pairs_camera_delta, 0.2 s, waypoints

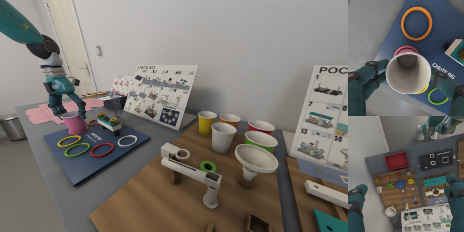R 358 -8 -231, 0 91 40, -70 -29 66, 126, tips 0 -75 146, 12 74 147, -12 74 147. L -407 -4 464, 1 91 42, 99 3 -10, 63, tips 0 45 146, 12 -35 146, -12 -35 147. Base. Head 46 24. Camera 268, 0 -91 -41

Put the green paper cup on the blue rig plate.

R: position x=+0 y=+0 z=+0 rotation rx=+0.3 ry=+0.0 rz=+0.1 index index_x=+0 index_y=+0 index_z=+0 middle middle_x=+0 middle_y=+0 middle_z=+0 | L: position x=+0 y=-1 z=+0 grip=+25 thumb thumb_x=+0 thumb_y=+13 thumb_z=+0 index index_x=+0 index_y=-18 index_z=+0 middle middle_x=+0 middle_y=-19 middle_z=+0 | base forward=-1 left=+0 turn_left=+0.0 | head pan=-0.3 tilt=+0.0
